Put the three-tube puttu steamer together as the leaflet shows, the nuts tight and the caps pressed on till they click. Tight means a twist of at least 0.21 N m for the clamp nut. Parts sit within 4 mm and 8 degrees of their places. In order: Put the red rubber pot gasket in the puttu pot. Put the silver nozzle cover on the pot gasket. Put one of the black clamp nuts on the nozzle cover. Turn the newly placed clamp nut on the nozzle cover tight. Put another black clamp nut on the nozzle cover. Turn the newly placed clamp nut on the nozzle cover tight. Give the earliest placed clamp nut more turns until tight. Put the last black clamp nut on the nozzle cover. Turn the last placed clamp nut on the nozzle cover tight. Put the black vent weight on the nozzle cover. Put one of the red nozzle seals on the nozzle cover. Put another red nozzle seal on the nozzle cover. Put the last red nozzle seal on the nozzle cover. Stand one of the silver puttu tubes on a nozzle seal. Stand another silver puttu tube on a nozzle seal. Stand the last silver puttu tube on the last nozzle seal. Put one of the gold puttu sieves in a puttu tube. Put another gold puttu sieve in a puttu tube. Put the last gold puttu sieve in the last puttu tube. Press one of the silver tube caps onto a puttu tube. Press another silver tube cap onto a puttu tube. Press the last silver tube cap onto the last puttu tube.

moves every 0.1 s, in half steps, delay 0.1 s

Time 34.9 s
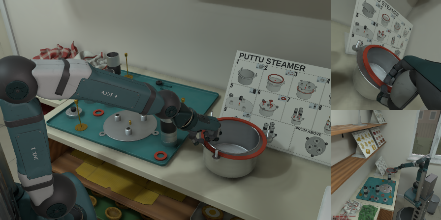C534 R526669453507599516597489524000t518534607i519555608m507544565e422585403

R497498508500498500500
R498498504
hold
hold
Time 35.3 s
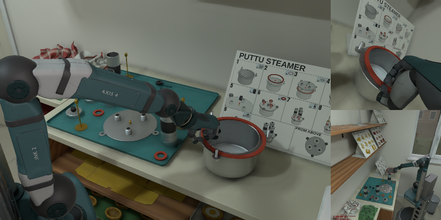C534 R526669455506599516596490526000t519534607i519555608m507544566e422585403

R498500504
R497500505500498500500
R497498505
R497496505500498500500
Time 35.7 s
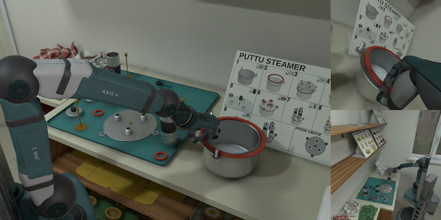C534 R526669456506599516596490526000t519534607i519555608m507544566e422585403

hold
R500500503
hold
hold
R498498501
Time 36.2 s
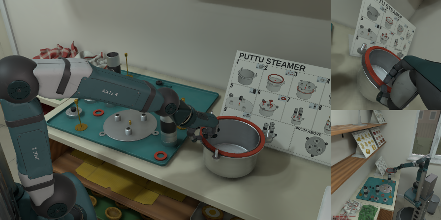C534 R525669457506599516596490527000t519534607i519555608m507544566e422585403

R497498503500498500500
R497498503
hold
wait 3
R498500501
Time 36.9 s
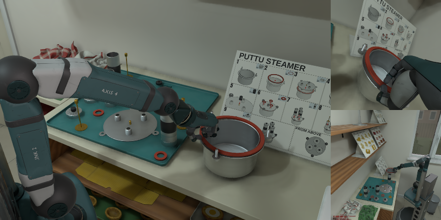C534 R525668457506599516596490527000t519534607i519555608m507544566e422585403

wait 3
Rt499502499i500498499
Rt500499500i500499500
Rt500498500i500502500
Rt500495501i499504499
Rt500492501i499511499m500500502
Rt499496500i499509500m500498504
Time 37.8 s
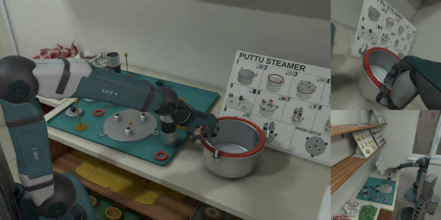C534 R525668457506599516596490528003t519532607i518557608m507544566e422585403

Rt499498499i499505500m500500506
Ri500501500m500500505
R500492500m499501504
R500476500
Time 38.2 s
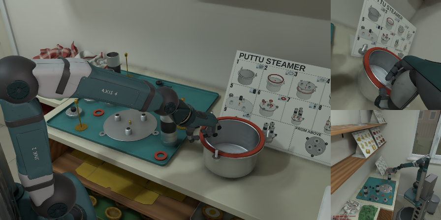C534 R525668457506599516596490528011t518528607i517566608m507543572e422585403

R500462500m500500501
R500456500
R500456500
R500462500
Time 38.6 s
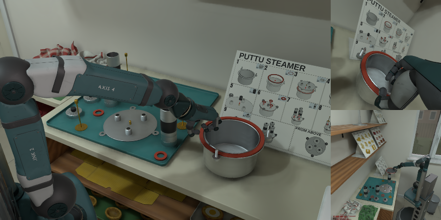C534 R525662457506599516596490528012t518528607i518566608m506544574e419585402

R500474500
R500488500
R500496500
hold
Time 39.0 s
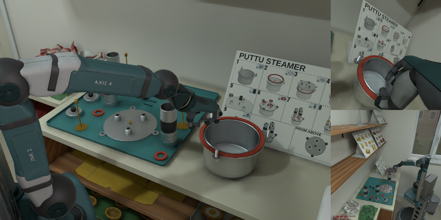C534 R525656457506599516596490528012t518528607i518566608m506544574e418585401

hold
R500508506505506503500t499495500i499505500
R501516510509510508500
R502524517512516511500
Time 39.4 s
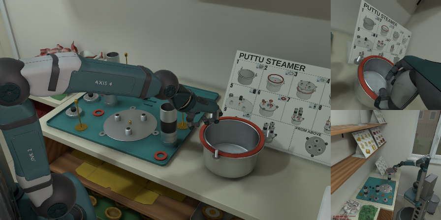C534 R525656458506598517596490526013t518527607i517567608m506544574e418585401

R502530520516518512500
R500532521519520513500
R499530520518520511500
R500524516515516508500
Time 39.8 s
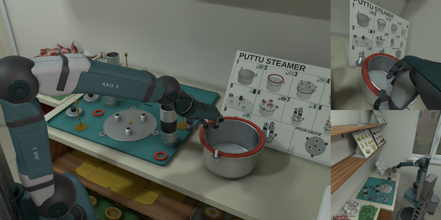C534 R525663463500596529599497511019t517523607i517571608m506544574e422585403

R499516511511512506500
R500508506505506503500
hold
hold
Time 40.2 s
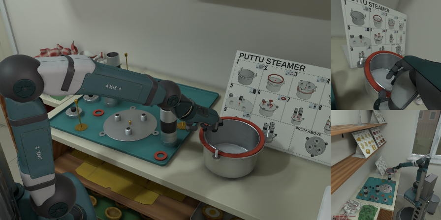C534 R525666465498594535600500504019t517523607i517571608m506544574e424585404

hold
R498516501
R497534500
R499540498
R500532500
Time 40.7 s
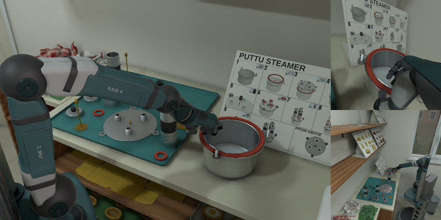C534 R524669465498594535600500504019t517523607i517571608m506544574e425585404

R500520500
hold
Rm500500501
hold
Rt501505500i501495500
hold
